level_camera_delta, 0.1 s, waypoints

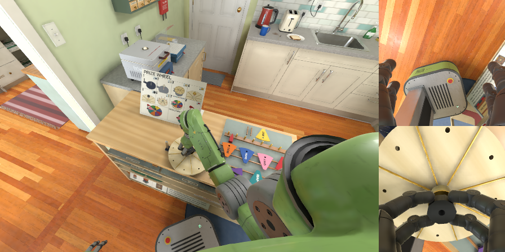R 19 691 379, 1 100 0, 83 -1 55, 16, tips 18 -16 131, 18 16 131, -18 16 131, -18 -17 131. L -413 927 -84, 0 100 0, -4 0 100, 126, tips 18 74 147, 18 -74 147, -18 -74 147, -18 74 147. Base. Head -20 52. Camera 1611, 2 79 62, 100 -2 0

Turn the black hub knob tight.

R501500500500488500499t500494500i500499500m500501500r500497500 L500500500500500500500 B500500500 E502500
